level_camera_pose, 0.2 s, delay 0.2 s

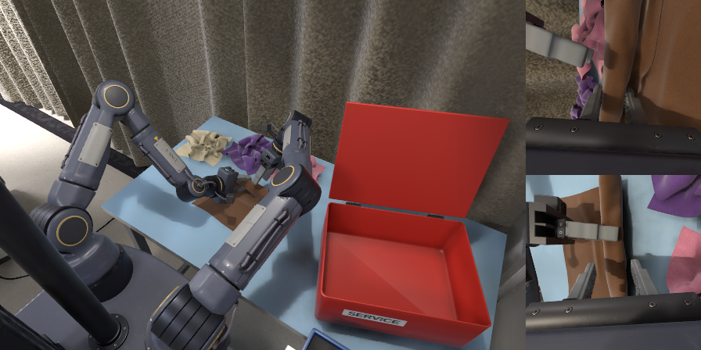R -5 796 758, -48 86 -16, 56 45 70, 49. L -59 835 772, 67 49 56, -31 87 -39, 30. Base. Camera 868, 0 72 70, 100 0 0
R499699439452586484556545570049 L485709443567549556469587461030 B500500500

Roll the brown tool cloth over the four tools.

L485709443567549556469587461027
